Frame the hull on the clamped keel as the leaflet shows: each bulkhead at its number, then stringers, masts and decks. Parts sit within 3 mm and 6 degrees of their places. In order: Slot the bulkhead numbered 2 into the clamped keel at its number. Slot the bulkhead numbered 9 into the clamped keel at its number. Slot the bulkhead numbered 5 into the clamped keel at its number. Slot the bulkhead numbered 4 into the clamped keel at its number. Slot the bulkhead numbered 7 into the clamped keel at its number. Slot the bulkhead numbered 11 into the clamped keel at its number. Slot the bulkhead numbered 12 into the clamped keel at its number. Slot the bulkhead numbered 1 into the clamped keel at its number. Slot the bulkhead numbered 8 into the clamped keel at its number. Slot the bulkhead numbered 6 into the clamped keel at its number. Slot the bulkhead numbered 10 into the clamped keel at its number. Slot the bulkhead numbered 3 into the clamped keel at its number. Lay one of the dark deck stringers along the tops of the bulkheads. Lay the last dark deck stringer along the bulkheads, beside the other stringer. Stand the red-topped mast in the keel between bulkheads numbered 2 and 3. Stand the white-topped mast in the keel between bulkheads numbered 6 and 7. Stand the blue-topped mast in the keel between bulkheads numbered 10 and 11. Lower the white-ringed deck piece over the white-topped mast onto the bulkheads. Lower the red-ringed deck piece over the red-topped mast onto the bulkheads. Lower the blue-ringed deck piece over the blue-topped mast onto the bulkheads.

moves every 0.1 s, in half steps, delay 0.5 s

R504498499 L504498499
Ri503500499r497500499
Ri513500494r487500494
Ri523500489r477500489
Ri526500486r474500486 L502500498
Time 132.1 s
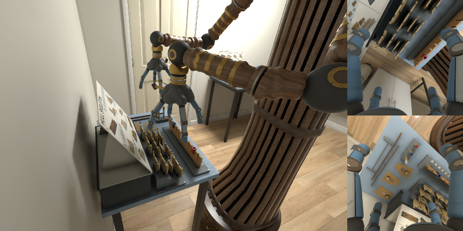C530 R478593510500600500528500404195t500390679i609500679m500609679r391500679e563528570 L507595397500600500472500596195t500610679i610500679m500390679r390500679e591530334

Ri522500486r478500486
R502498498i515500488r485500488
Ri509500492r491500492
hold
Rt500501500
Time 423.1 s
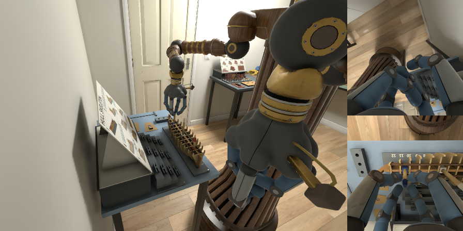C530 R506617470500600500463500407024t500478679i522500679m500522679r479500679e510538574 L542574300501600500427500431006t500519670i475500613m499493677r515500651e642520277

R396498508497500507500e487496484 Lt500498498
R396498508e482498479 Lt500498498
R395502506497500507500e482504479
R395506506497500509500e479508473
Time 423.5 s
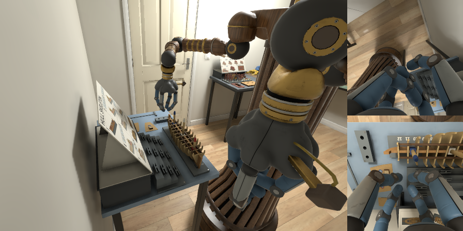C530 R486613471494600498463496407024t500478679i522500679m500522679r479500679e511535575 L542574300501600500427500431006t500519669i475500613m499493677r515500651e642520277

R398516507e477512470 Lt500500499
R400528507499500506500e476518468
R406544506497500507500e478526467
R412556507497502507500
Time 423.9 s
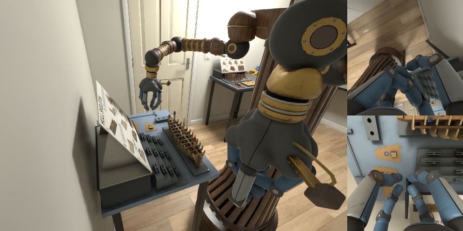C530 R463613473491600496464493407024t500478679i522500679m500522679r479500679e508535572 L542574300501600500427500431004t500516666i475500613m499493677r515500651e642520277

R416562506499502506500 Lt500500501
R418566506499500508500
R418566506
R420566506499500506500e477540447 Lt500501501
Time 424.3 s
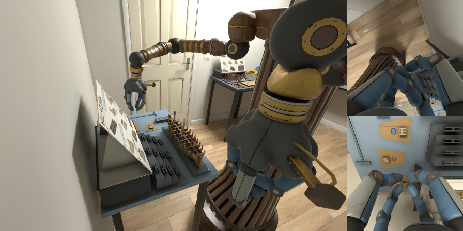C530 R440618474488599495464491407024t500478679i522500679m500522679r479500679e503538566 L542574300501600500427500431004t500516665i475500613m499493677r515500651e642520277

R422566505497500507500e479536447 Lt500501502
R430566504499500506500e480536445
R452556502e486536452 Lt500501502
R475544498e495526468
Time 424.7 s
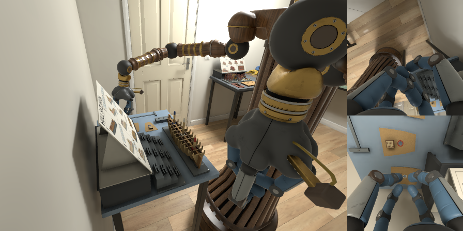C530 R421632476486599493464489407024t500478679i522500679m500522679r479500679e498547557 L542574300501600500427500431004t500516666i475500613m499493677r515500651e642520277

R493526497 Lt500501502
R502510500 Lt500500501
Lt500499498
Lt500500498
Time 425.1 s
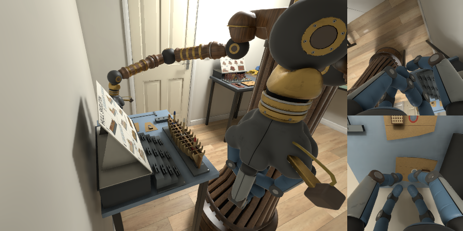C530 R404646477484598492464487407024t500478679i522500679m500522679r479500679e494555546 L542574300501600500427500431005t500517668i475500613m499493677r515500651e642520277

R502500502498500502500
R500512500 Lt500499498
R498526500
R498528500500502502500 Lt500498498
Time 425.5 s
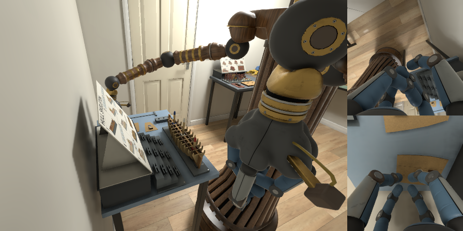C530 R402651476483598493464487407024t500478679i522500679m500522679r479500679e494556545 L542574300501600500427500431006t500518669i475500613m499493677r515500651e642520277

R500522500
R500510500
R502502500
R502500500
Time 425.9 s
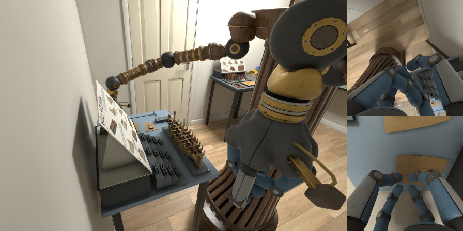C530 R402653476482598492465486408024t500478679i522500679m500522679r479500679e494558544 L542574300501600500427500431005t500517667i475500613m499493677r515500651e642520277

hold
hold
R502502502
Rt500499501 Lt500501501
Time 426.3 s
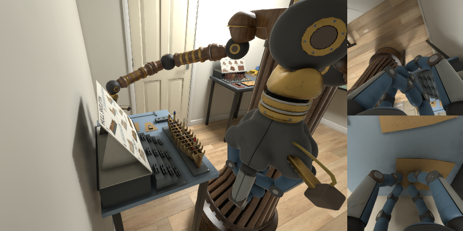C530 R401657476481598493464486408023t500479678i522500679m500522679r479500679e495560543 L542574300501600500427500431003t500516665i475500613m499493677r515500651e642520277

R494502515
R485504533t500498501 Lt500501501
R483504543 Lt500501501
R485504545i500499501 Lt500501501
R489502532t500496502 Lt500501502
Rt500495502
Lt500501502
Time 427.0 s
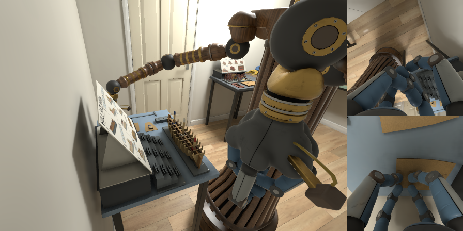C530 R400657478481598493464486408022t500480678i522500678m500522679r479500679e495561544 L542574300501600500427500431004t500516666i475500613m499493677r515500651e642520277

Rt500495502 Lt500501502
R502504502i502500501 Lt500501502
Lt500500501
R504496497t500489502i509500501m500506499r494500499 Lt500499498
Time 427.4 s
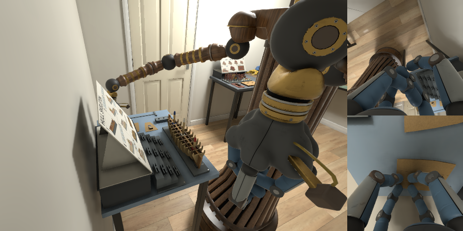C530 R397657485481598492464486408022t500480678i521500678m500522679r479500679e496561545 L542574300501600500427500431005t500517668i475500613m499493677r515500651e642520277

R507482491499502496500t500486502i512500501m500507499r493500499 Lt500500499
R513468471502506489500t500487502i509500500m500506500r493500500 Lt500500499
R523460445505512483500t500498500i503500500e468472443 Lt500500498
R529462430508516478500t500504499i499500500e465470423
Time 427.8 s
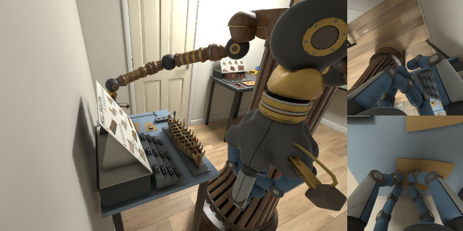C530 R397657485481598493464486408023t500479678i521500679m500522679r479500679e496561545 L542574300501600500427500431007t500519670i475500613m499493677r515500651e642520277

R529468430508516478500t500506498e465476415 Lt500499498
R521486448507512483500t500504499e477492425 Lt500498498
R512510476 Lt500498498
R507520495
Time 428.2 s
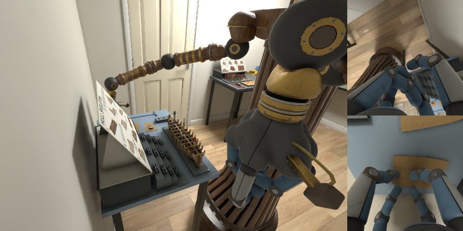C530 R399653481486599494460489409043t500465680i531500679m500528679r472500679e493557540 L542574301501600500427500431006t500518669i475500613m499493677r515500651e642520277

hold
hold
hold
R502502500
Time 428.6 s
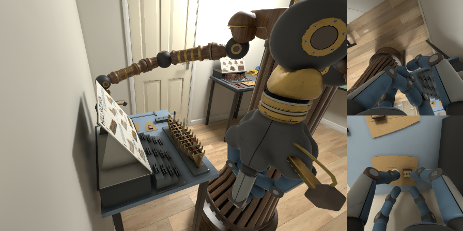C530 R404649468499600500450500413038t500471679i529500679m500528679r471500679e488555528 L542574300501600500427501431005t500517666i475500613m499493677r515500651e642520277

R502514502500502498500 Lt500501501
R503526506
R505526503
R503518504 Lt500500501
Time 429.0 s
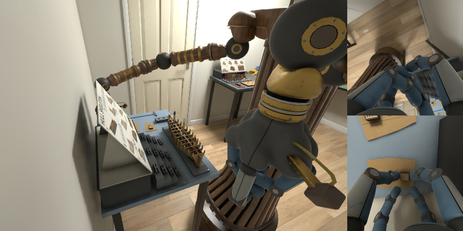C530 R405651468499600500450500413037t500471679i529500679m500528679r471500679e488556528 L542574300501600500427500431003t500516665i475500613m499493677r515500651e642520277

R502506502 Lt500500501
R502500502 Lt500501502
hold
Lt500501502
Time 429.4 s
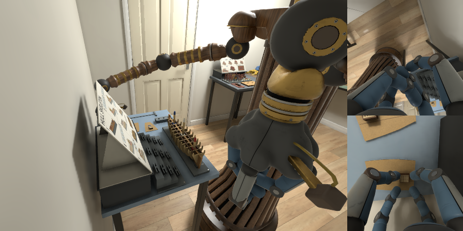C530 R405655468501600500450500414037t500471679i529500679m500528679r471500679e488559526 L542574300501600500427500431004t500516666i475500613m499493677r515500651e642520277

Rt500503500i496500500m500497500r503500500 Lt500501502
Rt500505500i494500500m500495500r505500500 Lt500501502
Rt500505500m500495500r505500500
Rt500505500i494500500m500495500r505500500 Lt500499498
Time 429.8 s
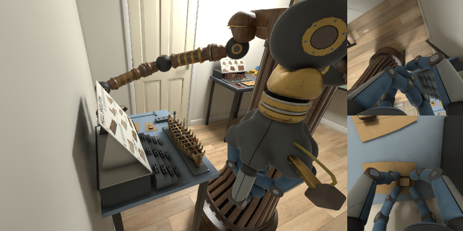C530 R405657468500600500450500414037t500471679i529500679m500528679r471500679e488559526 L542574300501600500427500431005t500517668i475500613m499493677r515500651e642520277

Rt500501499i498500499m500498499r502500499 Lt500500499
Rt500506496i491500495m500491495r509500495 Lt500500499
Rt500505497 Lt500500498
Rm500493497r507500497
Rt500502499m500496498 Lt500499498
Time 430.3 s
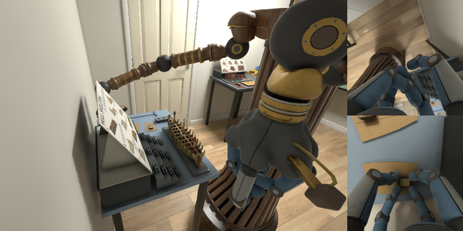C530 R405657468500600500450500414030t500475679i525500680m500525679r475500679e488559526 L542574300501600500427500431006t500518670i475500613m499493677r515500651e642520277

Rt500502499i494501497m500495497r506500497 Lt500498498
Rt500503499i493501497m500494497r507500497
Rt500503499i492501496m500493497r508501496
Ri490501495m500492496r509501495
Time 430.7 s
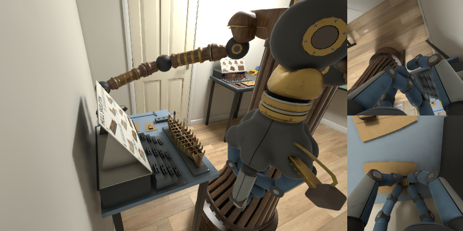C530 R405656468500600500450500414020t500480677i520499677m500520677r479500677e488559526 L542574300501600500427500431006t500518667i475500613m499493677r515500651e642520277

Rt500504498i489501495m500491495r510501495
Rt500505497i488501494m500489494r511501494
Ri487501493m500488494r513501493
Rt500506496i486501492m500487493 Lt500501501
Rt500507496i485501492m500486492r515501492
R503498504
R505480503i484501491 Lt500501501
R509456505e496476511
R528434511e500464538 Lt500501502
R550422518e510462561
R565416525500498500500e516462572 Lt500501502
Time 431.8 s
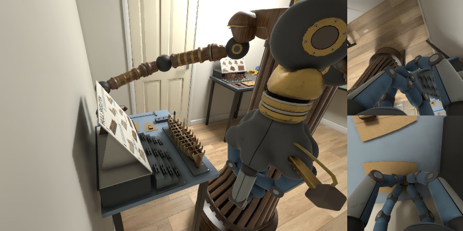C530 R405656468500600500450500414018t500482676i520499677m500519677r479499677e488559526 L542574300501600500427500431004t500516666i475500613m499493677r515500651e642520277

R572416528e520462572 Lt500501502
R574420530499498496500e524464567 Lt500501502
R574420528499496496500e525462561 Lt500500501
R574420528e526464556 Lt500499498
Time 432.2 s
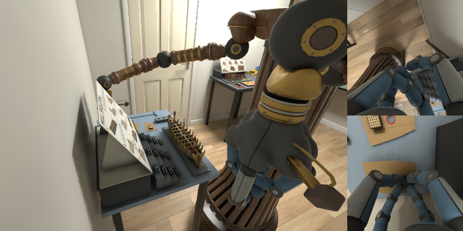C530 R410644470499600500449500414018t500482676i520499677m500519677r479499677e490552536 L542574300501600500427501431005t500517668i475500613m499493677r515500651e642520277

R576420528499498496500e528462554 Lt500500499
R577420525499498496500e529460552 Lt500500499
R581424523e528466544 Lt500500498
R591436513499496496500e527474538
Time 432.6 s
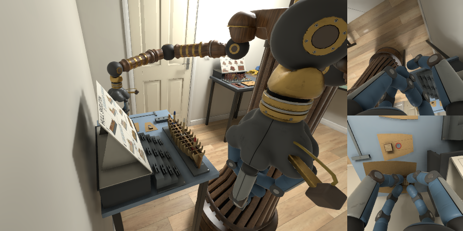C530 R426626476499600500451500413018t500482676i520499677m500519677r479499677e496543554 L542574300501600500427501431007t500519670i475500613m499493677r515500651e642520277

R600452501e526476536 Lt500499498
R605472486500496498500 Lt500498498
R607486476500494498500 Lt500498498
R609494471e505502505
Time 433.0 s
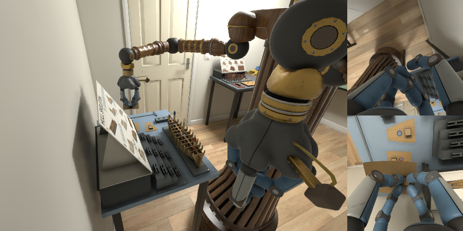C530 R443609481499600500452499412018t500482676i520499677m500519677r479499677e504534567 L542574300501600500427501431006t500518668i475500613m499493677r515500651e642520277

R608498469501496496500e498502498
R610500465499496496500e492504489
R607500459500494498500e485504484
R601498448500494498500e469502463
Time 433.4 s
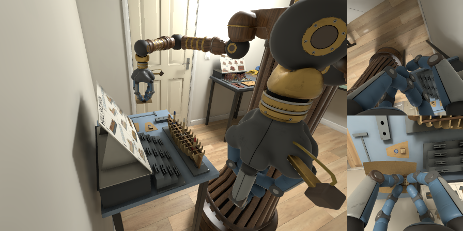C530 R465602479499600500456499410018t500482676i520499677m499519677r479499677e509531574 L542574300501600500427500431004t500516665i475500613m499493677r515500651e642520277

R592498436e456504445 Lt500501501
R585500425499496496500e447508426
R577500416e439508407 Lt500501501
R572500413500496498500e438506399 Lt500500501
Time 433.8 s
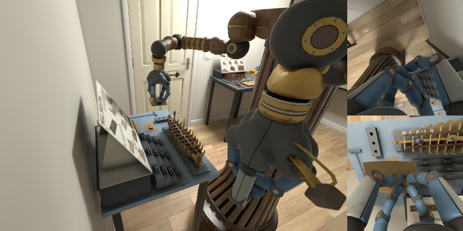C530 R488602471499600500459500409018t500482676i520499677m499519677r479499677e509531573 L542574300501600500427500431003t500516665i475500613m499493677r515500651e642520277

R570498413e443506390
R569496415498496498500e452504384 Lt500501502
R562502422498496498500e461512393
R542514448e477518427 Lt500501502
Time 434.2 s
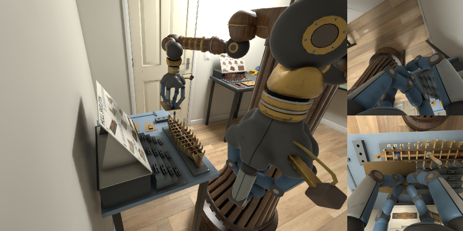C530 R507602455500600500461500408018t500482676i520499677m499519677r479499677e498531558 L542574300501600500427500431004t500516666i475500613m499493677r515500651e642520277

R522524476e490518467 Lt500501502
R510518496e499516492 Lt500500501
R503506504498498500500 Lt500499498
Lt500500499
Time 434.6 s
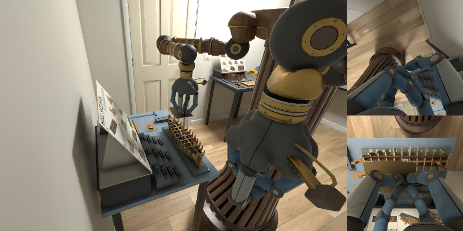C530 R521602436500600501463501407018t500482676i520499677m499519677r479499677e486532534 L542574300501600500427501431005t500517668i475500613m499493677r515500651e642520277

Lt500500499
Lt500500498
R500502500
R500508500500498500500 Lt500499498
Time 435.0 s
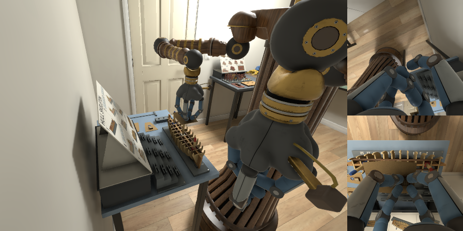C530 R524606433500600500464500407018t500482676i520499677m499519677r479499677e485534529 L542574300501600500427500431005t500518669i475500613m499493677r515500651e642520277

R500510502 Lt500499498
R500510502500498500500
R503510504
R503508504
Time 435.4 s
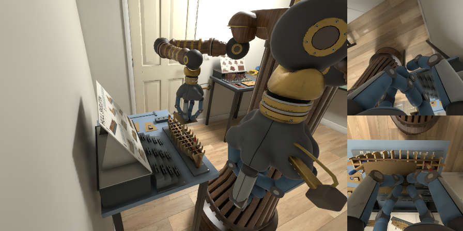C530 R523606432500600500464500407018t500482676i520499677m499519677r479499677e485534529 L542574300501600500427500431005t500517666i475500613m499493677r515500651e642520277

hold
Lt500500501
hold
hold
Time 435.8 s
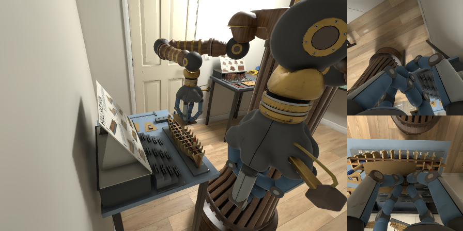C530 R523608432500600500466500406018t500482676i520499677m499519677r479499677e485536529 L542574300501600500427500431004t500516664i475500613m499493677r515500651e642520277

Lt500500501
hold
R501500504 Lt500501502
hold
Lt500501502
hold
Lt500501502
R501500504 Lt500501502
R501516504 Lt500502502
R503536504 Lt500501501
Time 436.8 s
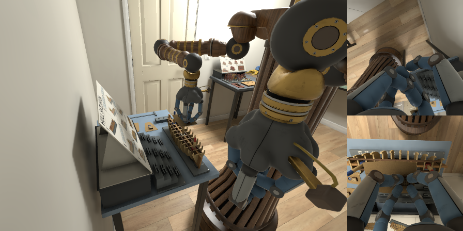C530 R523609432500600500466500406018t500482676i520499677m499519677r479499677e485536529 L542574300501600500427500431005t500517669i475500613m499493677r515500651e642520277

R500550502 Lt500500498
R500556502 Lt500500498
R503558504e504530499
R503556504498500502500e504526499 Lt500499498
R503548504 Lt500498498
R503540504 Lt500498498
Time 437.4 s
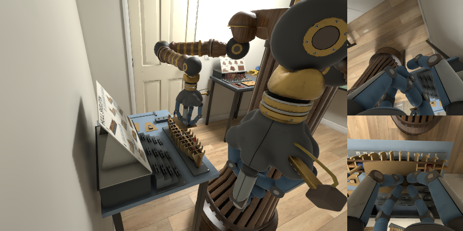C530 R523616432500600500466500406018t500482676i520499677m499519677r479499677e485541529 L542574300501600500427500431007t500519670i475500613m499493677r515500651e642520277

R500528502 Lt500498498
R500518502 Lt500499498
R501508504
R501502504
